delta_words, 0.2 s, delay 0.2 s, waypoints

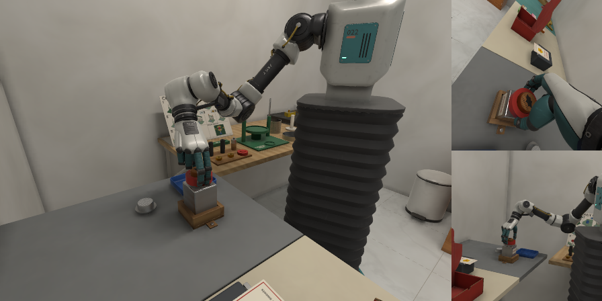R -68 263 519, 0 100 0, 36 0 -93, 65, tips 16 6 124, 24 86 125, 6 86 125, -10 42 56, -22 42 51. Camera 387, 0 35 94, 100 -1 0

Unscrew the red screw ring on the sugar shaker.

R right 1 down 1 cw 43 open 21t499490500i500510500m500511500r500499505l500498505
